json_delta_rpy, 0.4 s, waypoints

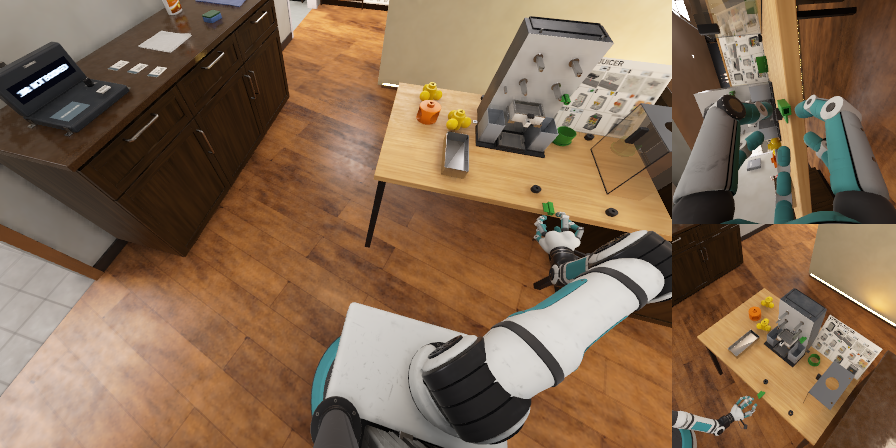R 709 -437 24, 97 -13 -20, 2 87 -49, 54, tips 0 -35 147, 33 -11 147, 20 29 147, -21 28 147, -33 -11 147. Base. Head 16 58. Camera 9 203 816, 51 15 -85, 28 -96 0

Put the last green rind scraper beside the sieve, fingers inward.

{"arm": {"position": {"x": 11.5, "y": 4.9, "z": -16.1}, "rotation": {"roll": -7.6, "pitch": -10.7, "yaw": 9.0}, "index": {"index_x": 0.0, "index_y": 0.1, "index_z": 0.0}, "middle": {"middle_x": -0.1, "middle_y": 0.0, "middle_z": 0.1}, "ring": {"ring_x": 0.4, "ring_y": 0.1, "ring_z": 0.3}, "little": {"little_x": -0.1, "little_y": -0.1, "little_z": 0.1}}, "base": {"forward": 0.1, "left": -0.1, "turn_left": 0.0}}
